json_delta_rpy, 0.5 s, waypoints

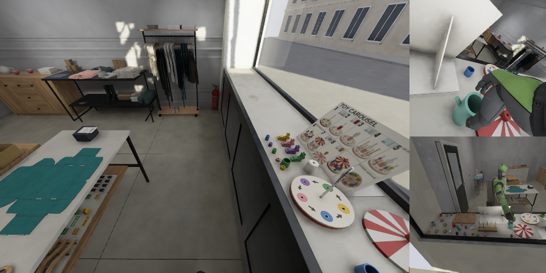R 346 -590 96, 1 6 -100, 32 94 6, 68, tips 15 5 124, 24 88 125, 6 89 125, -10 40 66. Base. Camera 130 28 603, 73 26 -63, 34 -94 0

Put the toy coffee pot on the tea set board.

{"arm": {"position": {"x": -0.1, "y": -0.8, "z": -8.0}, "rotation": {"roll": -0.3, "pitch": -0.2, "yaw": 0.0}, "thumb": {"thumb_x": 0.1, "thumb_y": 0.5, "thumb_z": -0.1}, "index": {"index_x": 0.0, "index_y": 0.2, "index_z": 0.0}, "middle": {"middle_x": 0.1, "middle_y": -0.5, "middle_z": 0.0}, "ring": {"ring_x": 0.2, "ring_y": 0.0, "ring_z": 0.1}}, "base": {"forward": -0.1, "left": 0.0, "turn_left": 0.0}}
